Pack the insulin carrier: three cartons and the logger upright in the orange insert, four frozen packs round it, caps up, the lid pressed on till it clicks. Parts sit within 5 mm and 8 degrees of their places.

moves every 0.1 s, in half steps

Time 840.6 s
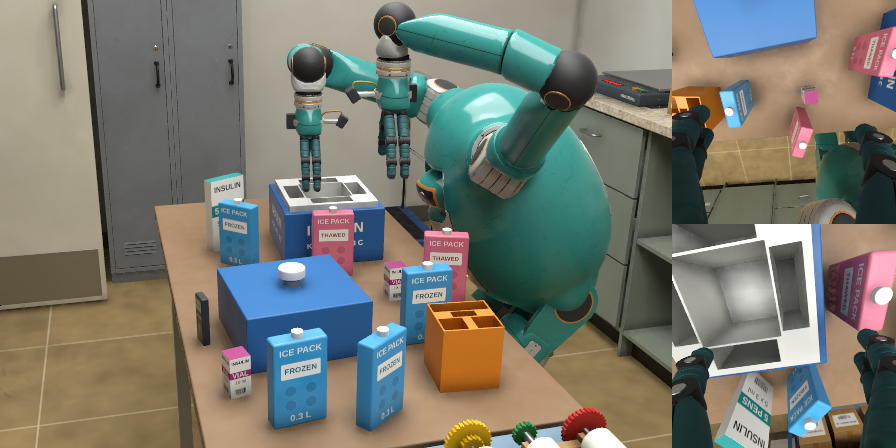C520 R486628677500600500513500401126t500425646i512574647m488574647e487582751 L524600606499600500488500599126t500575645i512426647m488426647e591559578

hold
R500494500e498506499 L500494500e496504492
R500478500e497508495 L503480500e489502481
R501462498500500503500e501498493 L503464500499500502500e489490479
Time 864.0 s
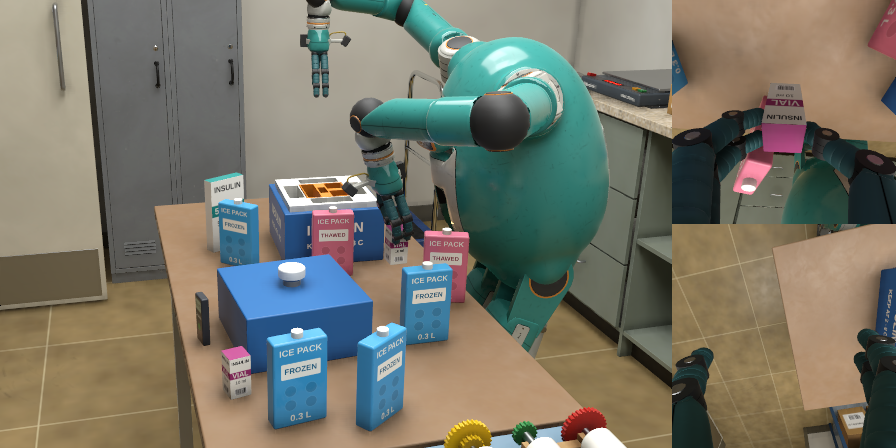C520 R489602788500600500512500401126t500425646i512574647m488574647e548557831 L529639626524597507472500596029t500523645i512476646m488477646e563572565

L489408527501502498500e479466514
L478422551
L467444571
L462466584498502499500
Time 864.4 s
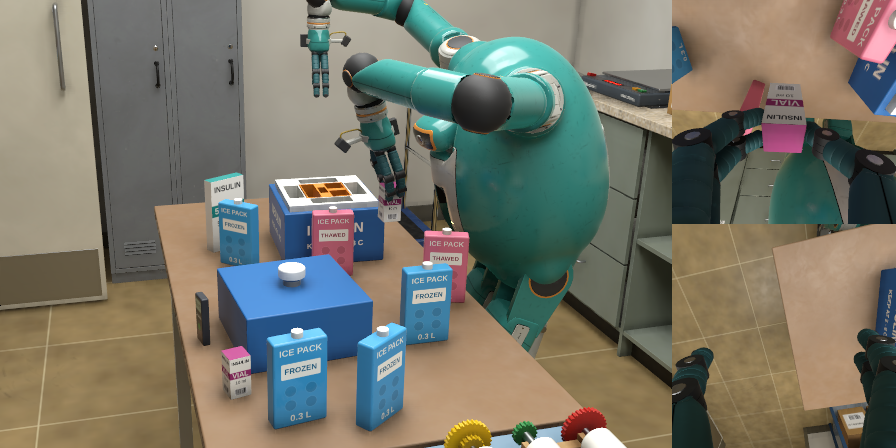C520 R489602788500600500512500401126t500425646i512574647m488574647e548557831 L525622636525597508472499596029t500523645i512476646m488477646e554567570

L459484592500504500500
L459494595
L459500595500502500500e415504576
L459500595500504500500e423500579
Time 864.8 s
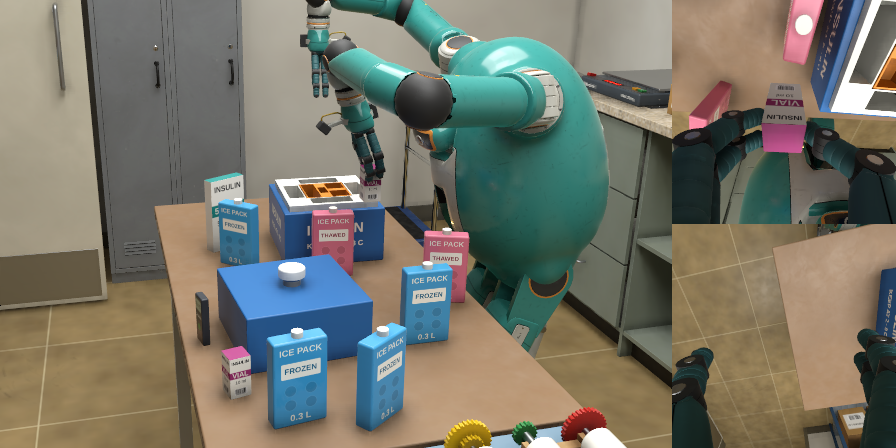C520 R489602788500600500512500401126t500425646i512574647m488574647e548557831 L516620657525597506475500597029t500523645i512476646m488477646e533569585

L458500596e430502583
L458502596502502501500
L459504592502502501500
L462508587502502501500
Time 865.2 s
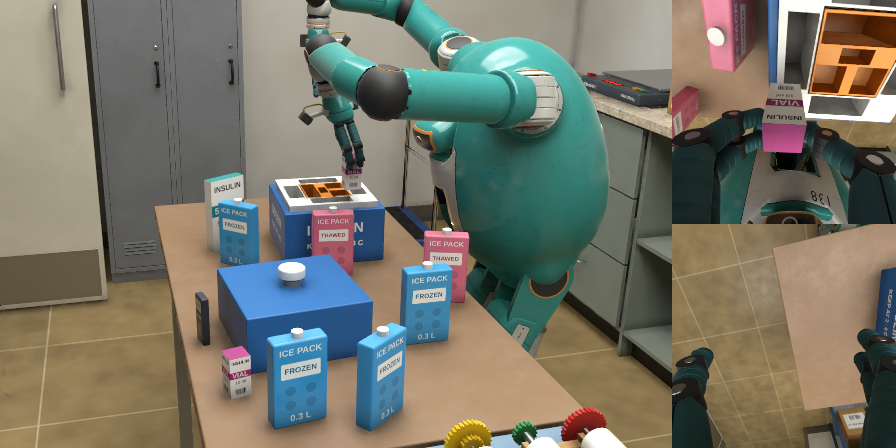C520 R489602788500600500512500401126t500425646i512574647m488574647e548557831 L507620678526596506477500597029t500523645i512476646m488477646e519570604

L469516569
L479522547
L490518523
L498510506
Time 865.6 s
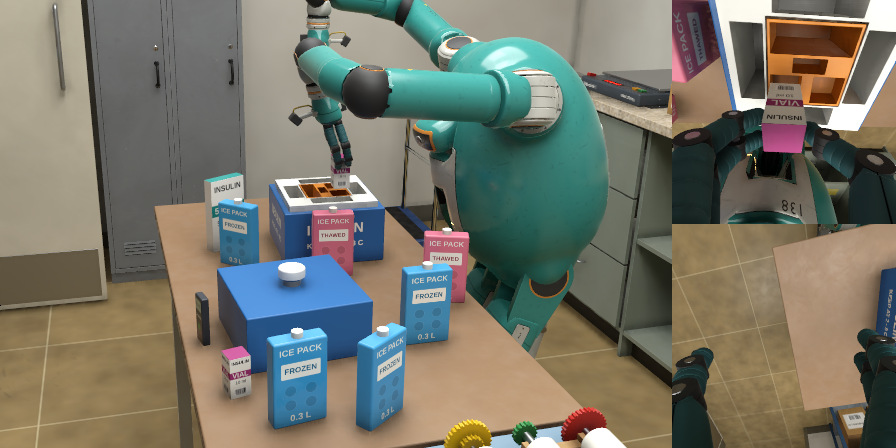C520 R489602788500600500512500401126t500425646i512574647m488574647e548558831 L502624689526596506477500597029t500523645i512476646m488477646e514572615

hold
hold
L500500500500502500500
hold
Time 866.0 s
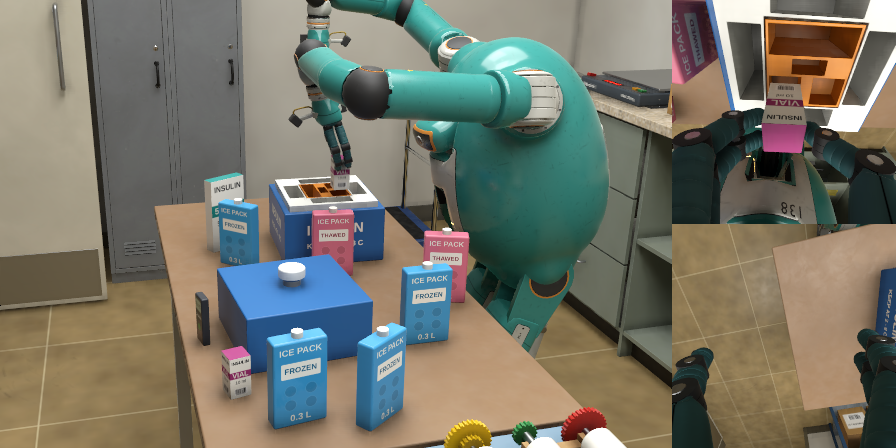C520 R489602788500600500512500401126t500425646i512574647m488574647e548558831 L502625689525597506478499597029t500523645i512476646m488477646e514573615

hold
L497506500497498500500
L497512500
L497518500
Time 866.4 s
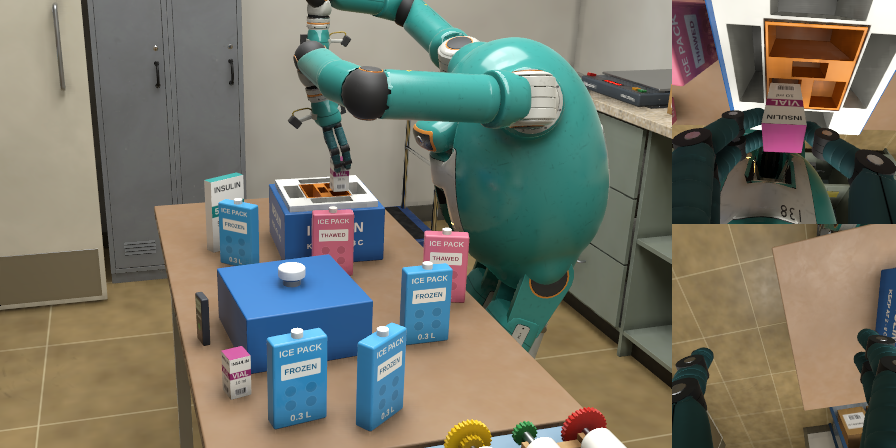C520 R489602788500600500512500401126t500425646i512574647m488574647e548558831 L502626689525597505477501597029t500523645i512476646m488477646e514573616

L498522499
L500528500
L500532500
L500530500
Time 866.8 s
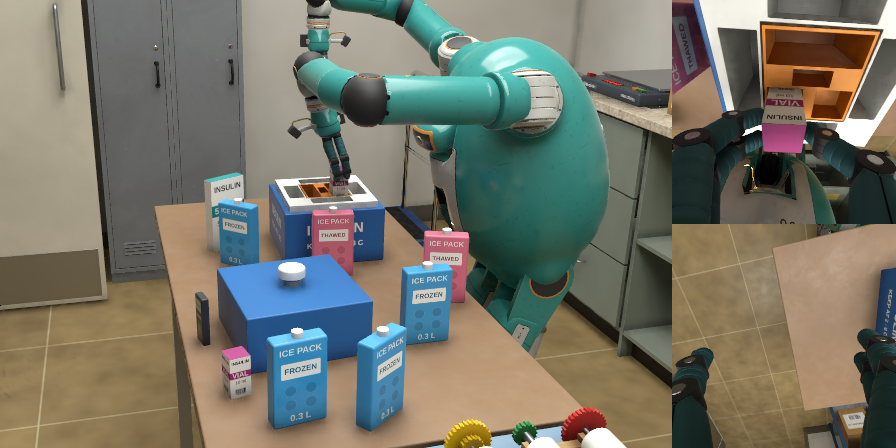C520 R489602788500600500512500401126t500425646i512574647m488574647e548558831 L502632689525597505477501597029t500523645i512476646m488477646e514576616

L500524500
L500514500
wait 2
Lt500494499i500505499m500505499
L500498500t500499500i500501500m500501500
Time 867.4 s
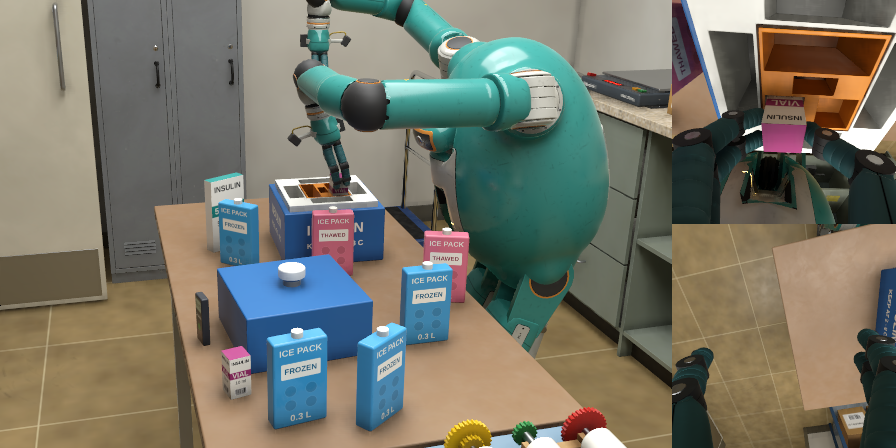C520 R489602788500600500512500401126t500425646i512574647m488574647e548557831 L502635689525597505477501597029t500523645i512476646m488477646e514578616

Lt500502500i500498500m500498500
L500496500t500502500i500497500m500497500
L500480500t500503500i500496500m500496500
L500460500t500506500i500495500m500495500
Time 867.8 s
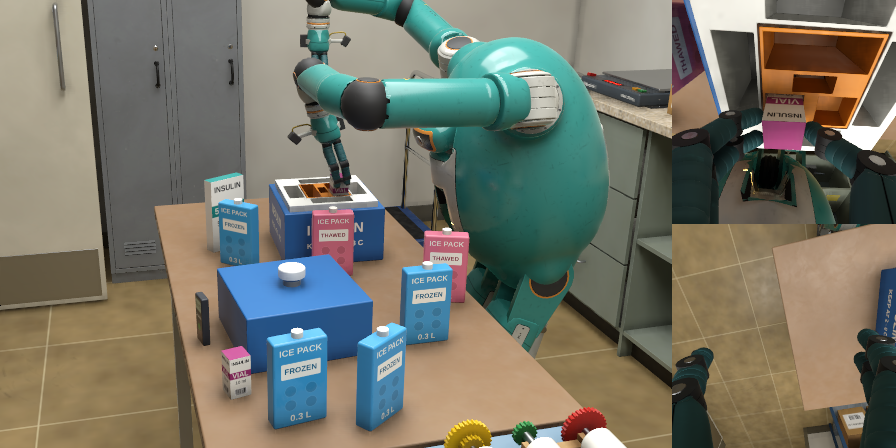C520 R489602788500600500512500401126t500425646i512574647m488574647e548558831 L502633689525597505477501597035t500526645i512474646m488474646e514577616

L500442500
L500432500m500497500
L500434500
L500444500i500499500
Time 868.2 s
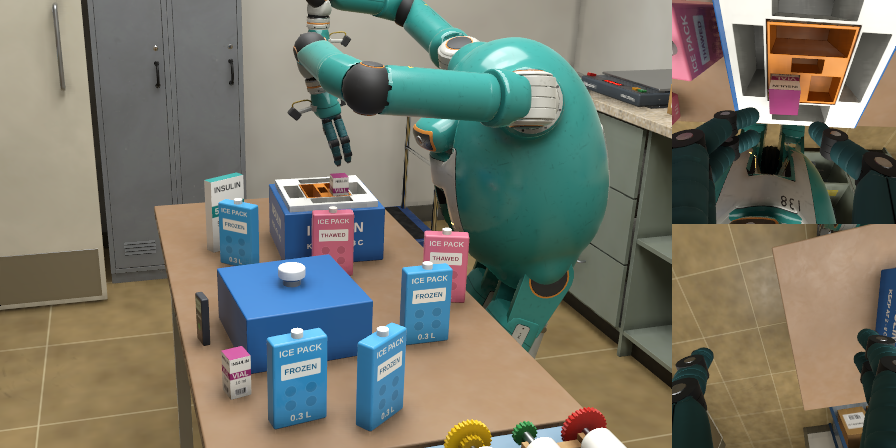C520 R489602788500600500512500401126t500425646i512574647m488574647e548557831 L502621689525597505477501597044t500531645i512470647m488470647e514570616

L500468500
hold
hold
hold
B500500499
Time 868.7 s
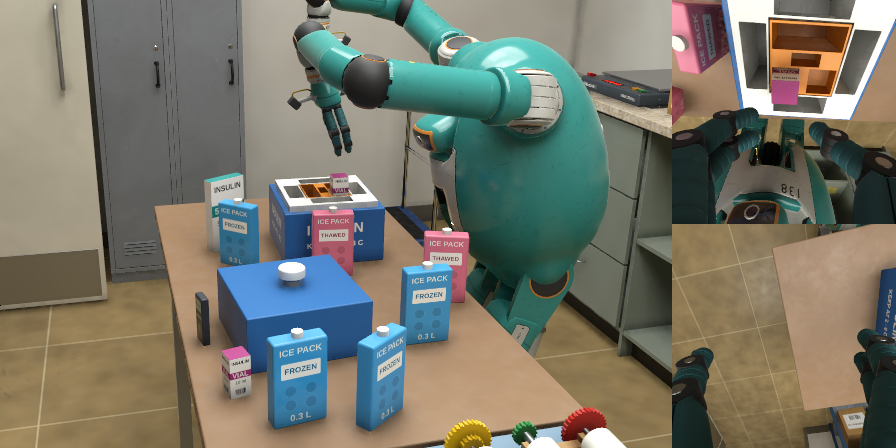C520 R489602788500600500512500401126t500425646i512574647m488574647e548558831 L502616689525597505477501597045t500532645i512469647m488470647e515568617

B500504491
B500510476
B500517459
B500522446
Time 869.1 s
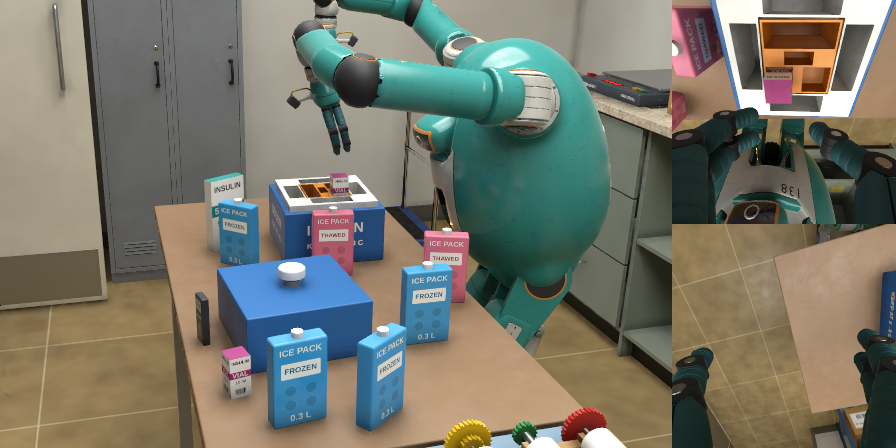C520 R495602792500600500506500400126t500425646i512574647m488574647e558558829 L501616692526597503484501599045t500532645i512469647m488470647e509568618

B500526437
B500527433
B501526435
B501524442
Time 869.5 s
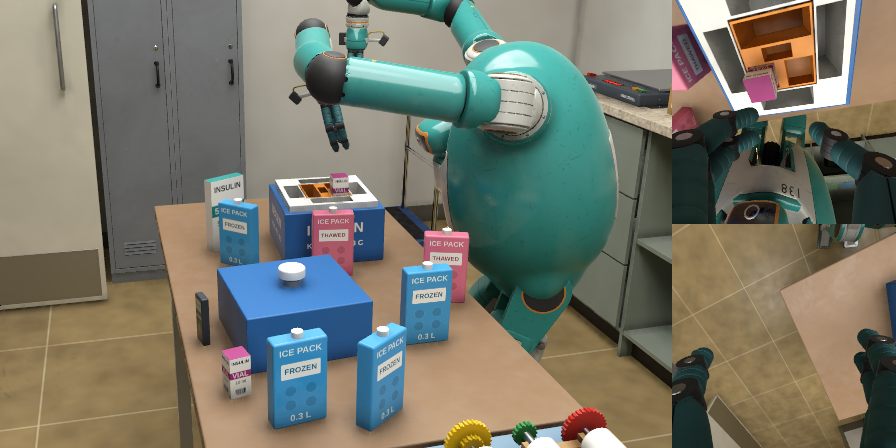C520 R516602797499600500486500401126t500425646i512574647m488574647e585557822 L502616698526597498503501600045t500532645i512469647m488470647e496568625

B500520452
B500513467
B500506484
hold
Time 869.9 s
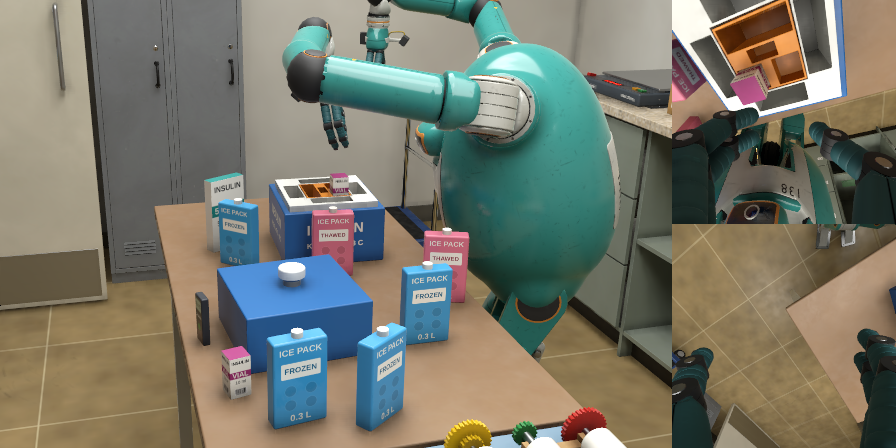C520 R527602798499600500475500403126t500425646i512574647m488574647e599557816 L503616701525597496514501599045t500532645i512469647m488470647e489568629

hold
hold
hold
L494504475500498500500t500502500i500498500m500498500
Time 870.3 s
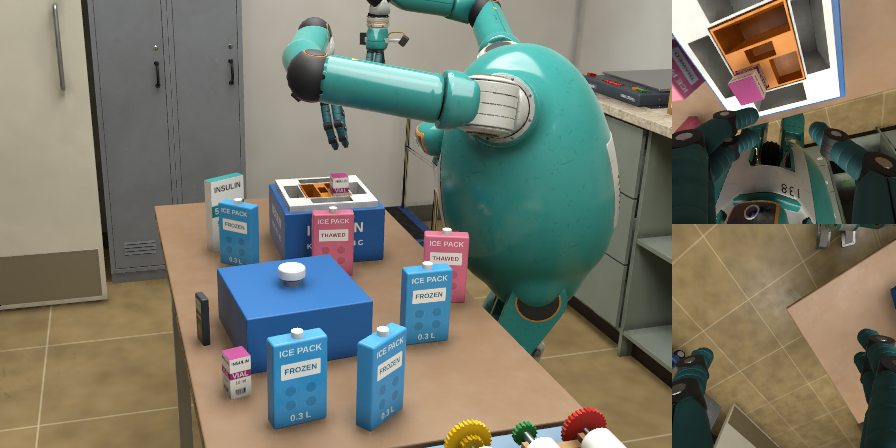C520 R527602799500600500476500403126t500425646i512574647m488574647e598558817 L503616702525597496514501599045t500532645i512469647m488470647e489568629

L487508449500494503500t500505500i500495500m500494500
L480512421500490503500t500505500
L475514405500490503500m500496500
L473516398499488504500
